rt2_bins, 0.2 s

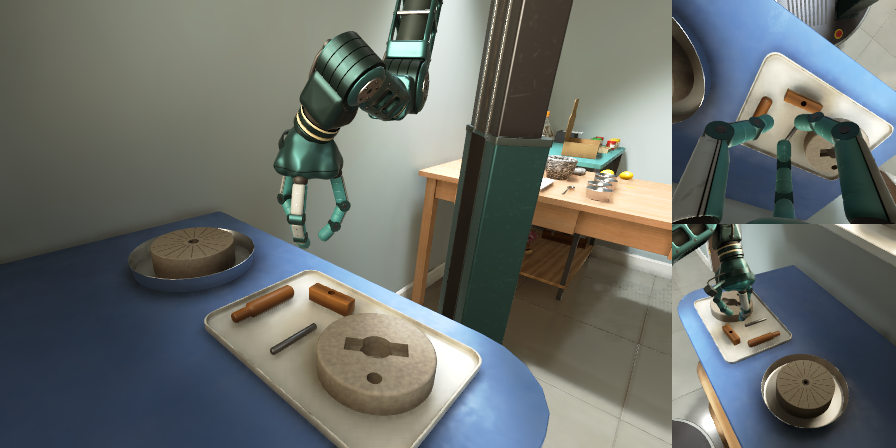R 266 353 127, 0 0 -100, -78 62 0, 30, tips 0 -23 152, 20 12 152, -20 12 152. Base. Camera 189 869 347, 6 -93 -36, -100 -8 3

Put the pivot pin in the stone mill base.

0 128 128 116 128 128 128 203 128 128 128 128 128 128 128 128 128 128 128 128
